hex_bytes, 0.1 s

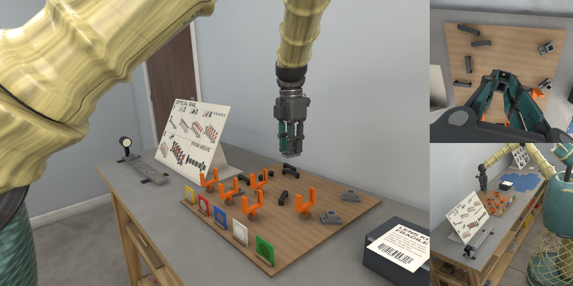R 208 267 765, 0 100 0, 35 0 -94, 21. Base. Camera 1284, -2 30 95, 100 8 0

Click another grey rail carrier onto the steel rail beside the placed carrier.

6F17838187F57F87E9FCF800800800
